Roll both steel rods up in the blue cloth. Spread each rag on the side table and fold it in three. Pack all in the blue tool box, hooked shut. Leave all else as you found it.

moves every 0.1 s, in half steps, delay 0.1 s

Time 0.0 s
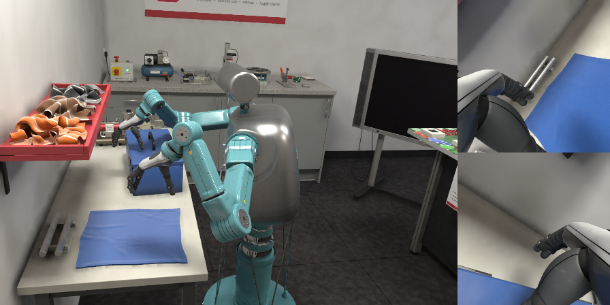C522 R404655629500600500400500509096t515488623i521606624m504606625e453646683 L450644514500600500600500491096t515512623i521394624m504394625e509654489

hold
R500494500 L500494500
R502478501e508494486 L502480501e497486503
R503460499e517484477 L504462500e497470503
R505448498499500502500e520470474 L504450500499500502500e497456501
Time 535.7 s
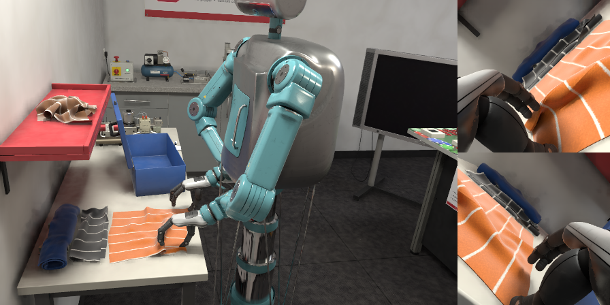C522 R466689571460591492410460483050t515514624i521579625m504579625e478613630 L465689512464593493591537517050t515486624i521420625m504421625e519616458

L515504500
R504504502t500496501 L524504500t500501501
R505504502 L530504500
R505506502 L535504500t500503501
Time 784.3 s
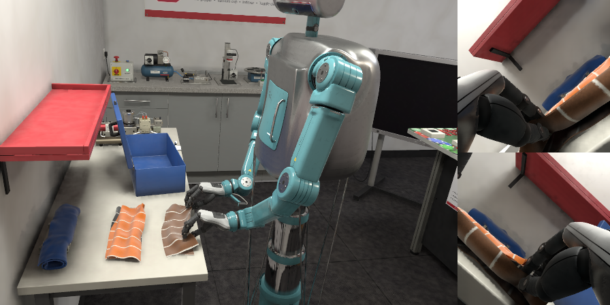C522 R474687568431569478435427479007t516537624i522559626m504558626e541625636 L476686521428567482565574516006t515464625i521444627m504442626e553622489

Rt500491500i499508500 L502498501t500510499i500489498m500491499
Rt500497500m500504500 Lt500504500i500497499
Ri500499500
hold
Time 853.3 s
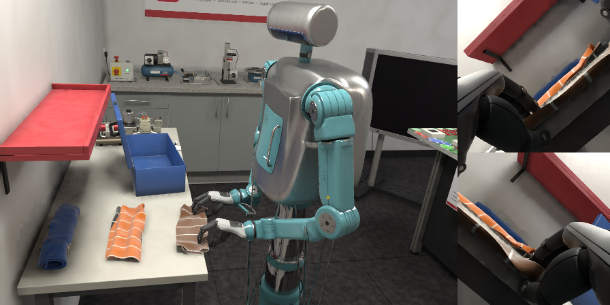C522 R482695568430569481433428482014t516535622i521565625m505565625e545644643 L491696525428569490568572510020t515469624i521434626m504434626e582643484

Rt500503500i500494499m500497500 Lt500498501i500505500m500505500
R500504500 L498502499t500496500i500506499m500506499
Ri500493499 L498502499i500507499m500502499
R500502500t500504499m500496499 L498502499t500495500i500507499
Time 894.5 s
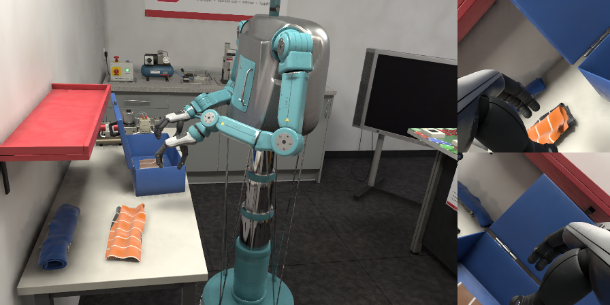C522 R442648633463591479421458455050t515515624i521579625m504579626e513610721 L455650572480598496596520520050t515486624i521421625m504420625e552612547

B495571488
B495570488
B495568489
B495565490
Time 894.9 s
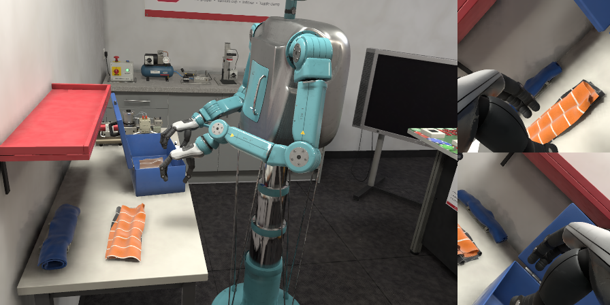C522 R452648607463591481420458458050t515515624i521579625m504579626e527610692 L464650545480598496596521517050t515486624i521421625m504420625e559612518

B496562490
B496558491
B496554492
B496548492
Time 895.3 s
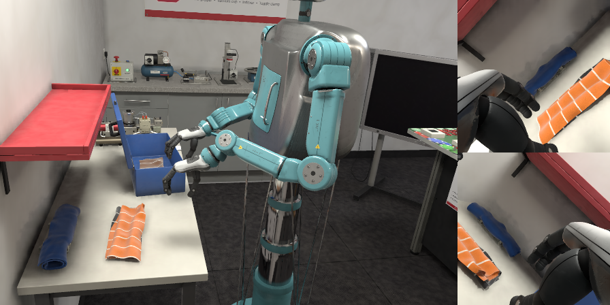C522 R460648584462591482418458460050t515515624i521579625m504579626e537610667 L470650522480598497597521514050t515486624i521421625m504420625e565612491

B497542493
B497535494
B498528496
B498521497
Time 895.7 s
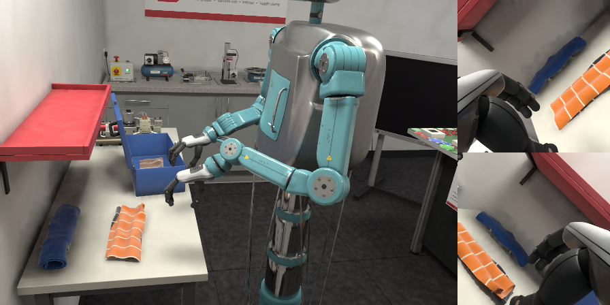C522 R465648569462591483418458462050t515515624i521579625m504579626e544610649 L473650507480598497597521512050t515486624i521421625m504420625e568612473

B499513498
B499505499
hold
hold
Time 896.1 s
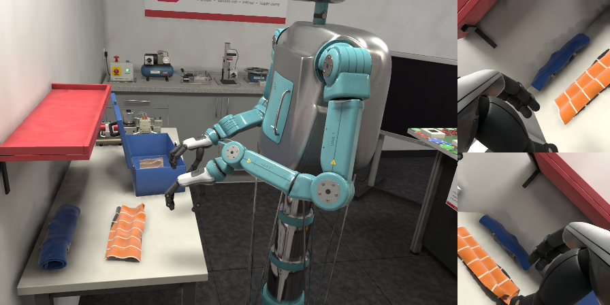C522 R466648565462591483417458462050t515515624i521579625m504579626e547610643 L474650503480598498597521512050t515486624i521421625m504420625e569612466

hold
hold
hold
R498498499499500502500
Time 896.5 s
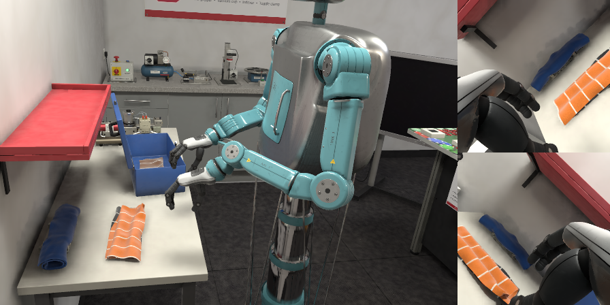C522 R466648565462591483417458462050t515515624i521579625m504579626e547610643 L474650503480598497597521512050t515486624i521421625m504420625e569612467

R493492497496500505500
R484482491492502509500e495500498
R475472482487502514500e489502495
R469460476481498518500e486502492
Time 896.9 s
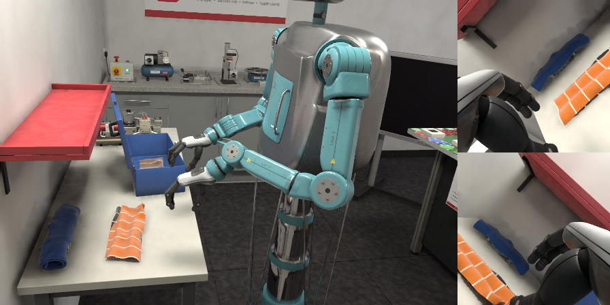C522 R464645564457588479419452465050t515515624i521579625m504579626e546610643 L474650503480598497597521512050t515486624i521421625m504420625e569612467

R467452470478496521500e487504490
R468442464473494525500e483502488
R472436455471488526500e480504485
R478432446471480526500e479504484
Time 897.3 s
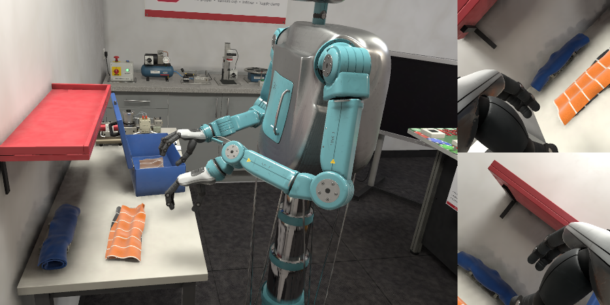C522 R457633556445575463430435472050t515515624i521579625m504580626e543610641 L474650503480598497597521512050t515486624i521421625m504420625e569612467

R489436441472474523500e476504481
R500442435476466520500e474502480
R511454431480460515500e472502479
R522470431488456508500e471500476
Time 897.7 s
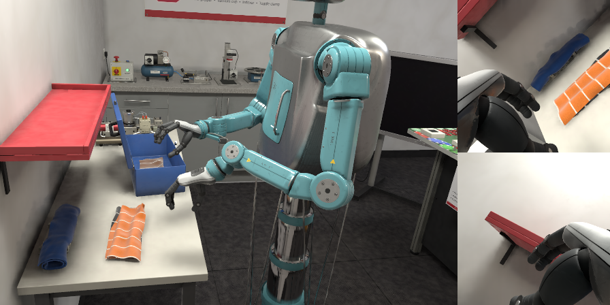C522 R455620542445557439447419473050t515515624i521579625m504580626e538611637 L474650503480598497597521512050t515486624i521421625m504420625e569612467

R527490433498454499500e471500476
R528510440508456491500e469498476
R527532453519460482500e467496477
R519552467528466475500e466494478
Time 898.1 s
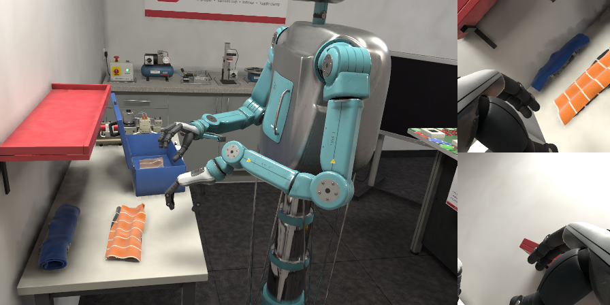C522 R462619528468559426457421457050t515515624i521579625m504580626e531611632 L474650503480598497597521512050t515486624i521421625m504420625e569612467

R508566482537478470500e464494478
R495572498542490468500e466494478
R480574515546502466500e467492477
R468570532548516466500e468490477
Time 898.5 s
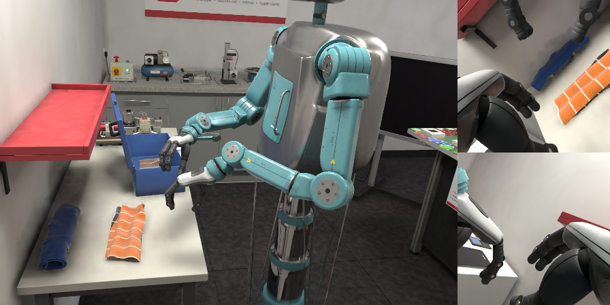C522 R463634526492581442450446432050t515515624i521579625m504580626e524610627 L474650503480598497597520512050t515486624i521421625m504420625e569612467

R459562543548528471500e470490478
R451552553545536476500e472490479
R446540557541542481500e474490480
R446528559537546486500e476490481
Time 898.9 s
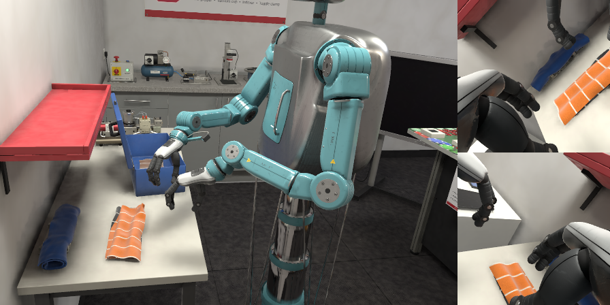C522 R455648537502596472427482433050t515515624i521579625m504580626e518607623 L474650503480598497597521512050t515486624i521421625m504420625e569612467

R448518558532546492500e479490482
R452508555526544496500e483492484
R457502549522540501500e486492487
R465498539516534503500e487494490
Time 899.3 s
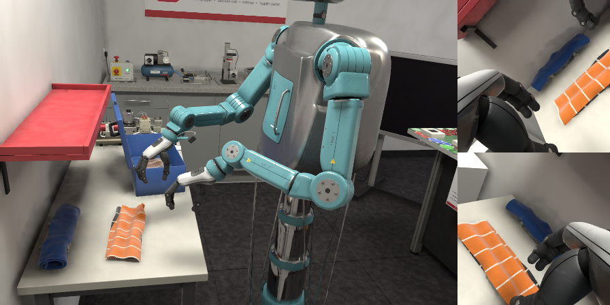C522 R444651550503600492409499459050t515515624i521579625m504580626e513605619 L474650503480598497597521512050t515486624i521421625m504420625e569612467

R476496531512526503500e491496492
R483496523508518501500e493498495
R490496513504510502500e497498497
hold
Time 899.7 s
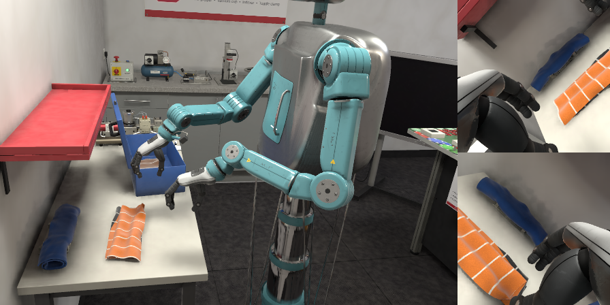C522 R439650556501600500403501475050t515515624i521579625m504580626e511604617 L474650503480598497597520512050t515486624i521421625m504420625e569612467

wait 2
R501502498 L500502500
R500510500e506514492 L500510500e509516515
R500524500e512534488 L500524500e517534527
R500540500e514548484 L502540501e517548531
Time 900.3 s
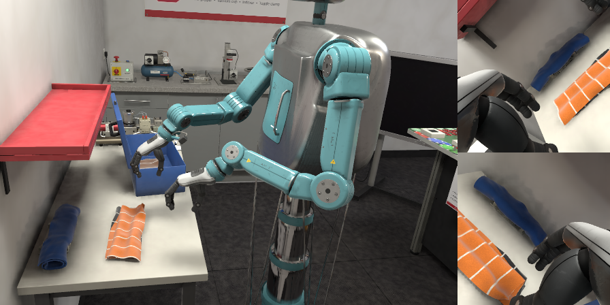C522 R439651556500600500403500476050t515515624i521579625m504580626e512605617 L474651503480598498597521512050t515486624i521421625m504420625e570613468

R500550500e514552484 L500550500e517552531
R500554500e513552486 L498552499e513552530
R500548500e509550489 L500546500e510548522
R500542500e506548492 L500540500e508546517
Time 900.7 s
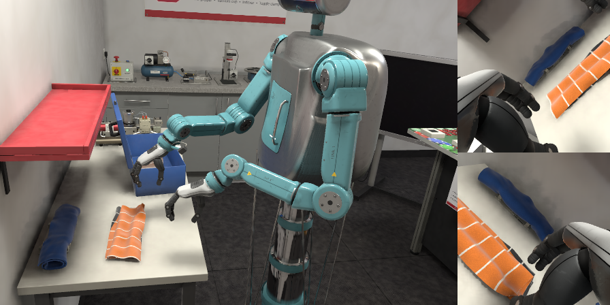C522 R439661556500600499403500476050t515515624i521579625m504580626e515616614 L474661503480598497597520512050t515486624i521421625m504420625e573623474

R500538500e506546492 L500540500e506546516
R500542500e506548492 L500544500e507546518
R500544500e506548492 L500544500e507546518
R500542500e506548492 L500540500e505546518
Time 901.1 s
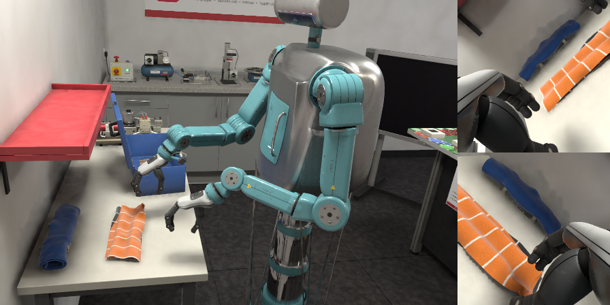C522 R439670556500600500403500476050t515515624i521579625m504580626e516626612 L474670503480598497597520511050t515486624i521421625m504420625e575633478

R501540498e507548490 L500538500e506546520
R501536498e507548488 L500538500e507546523
R500528500e505548489 L499530502e506544522
Re505530489 Le504528521
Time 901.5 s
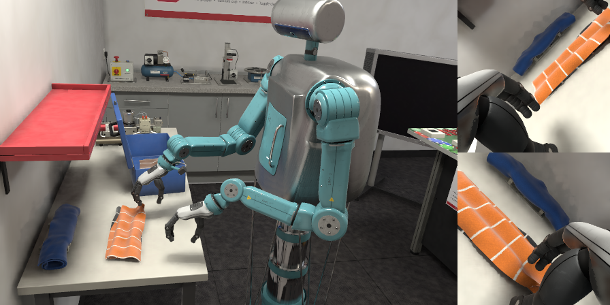C522 R439679556500600499403500476050t515515624i521579625m504580626e517636610 L474678503480598498597520511050t515486624i521421625m504420625e576642482

hold
hold
hold
hold
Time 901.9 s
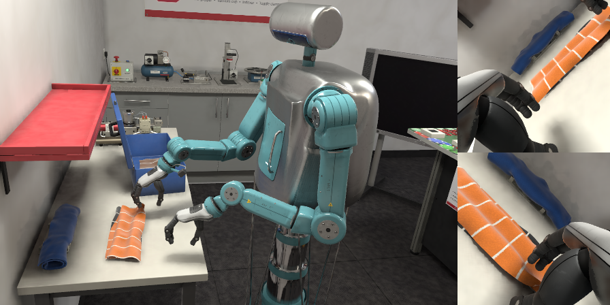C522 R439680556500600500403500476050t515515624i521579625m504580626e518640609 L474680503480598497597521511050t515486624i521421625m504420625e577646485

R497502501 L489502504501500498500
Re490496507 L479502508500500496500e467502494
R494500499501500498500 L464500513501500492500e445500487
R492502499e481490509 L455500513502498490500e429498482
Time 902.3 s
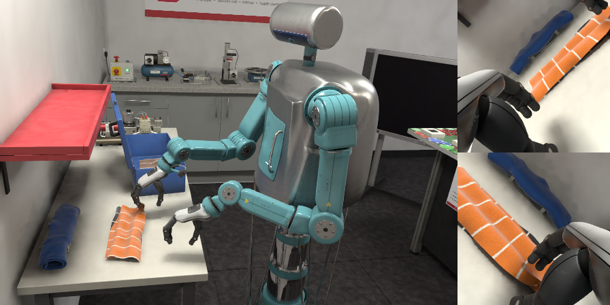C522 R439680556500600500403500476050t515515624i521579625m504580626e518640609 L472680504481598498597519512050t515486624i521421625m504420625e574646485

R490502498501500498500e479490508 L445500515501498487500e415492480
R491504500502500496500e479490508 L443500516502500486500e407486479
R489502500502500496500e479488504 L441500515502500486500e409480484
R488502497e479488502 L442502514502498486500e413476490
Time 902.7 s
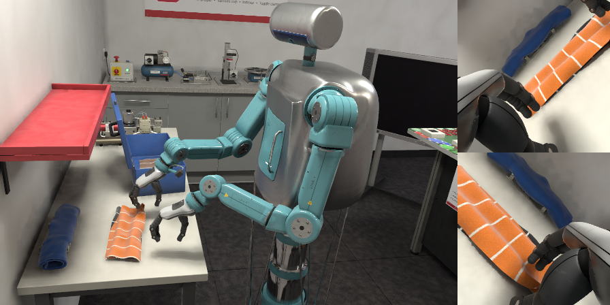C522 R437681556502600501403502476050t515515624i521579625m504580626e513638611 L462680508490599498599510513050t515486624i521421625m504420625e557645481

R488504497501500498500e479488502 L442502512504498486500e417470494
R487506499502500496500e479488502 L443502510504500486500e421466496
R486508498502500496500e478486499 L442504507503500488500e421462496
R486512498500500496500e479486497 L440508506500500489500e426460504
